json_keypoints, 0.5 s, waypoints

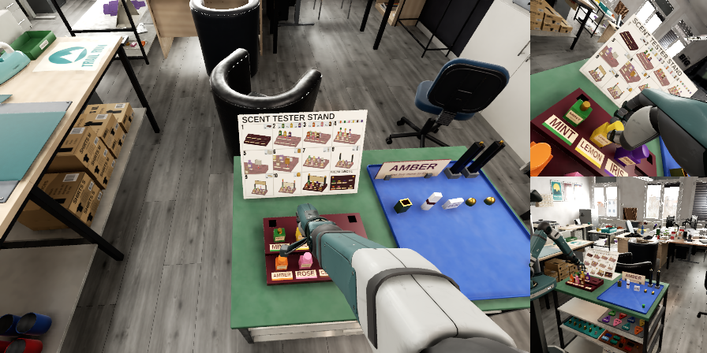R 69 559 111, 3 7 -100, 1 100 7, 10, tips 14 35 124, 23 59 125, 4 61 125. Base. Head 87 53. Camera -56 247 776, 3 61 -80, 100 -5 0
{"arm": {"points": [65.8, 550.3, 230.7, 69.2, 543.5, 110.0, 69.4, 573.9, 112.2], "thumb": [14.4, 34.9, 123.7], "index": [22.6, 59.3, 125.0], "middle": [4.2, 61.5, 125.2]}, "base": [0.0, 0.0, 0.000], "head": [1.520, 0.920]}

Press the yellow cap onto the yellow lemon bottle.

{"arm": {"points": [68.3, 548.6, 249.5, 71.5, 531.7, 128.1, 72.0, 581.8, 131.6], "thumb": [15.0, 22.7, 124.0], "index": [22.3, 70.5, 125.1], "middle": [3.8, 72.4, 125.2]}}
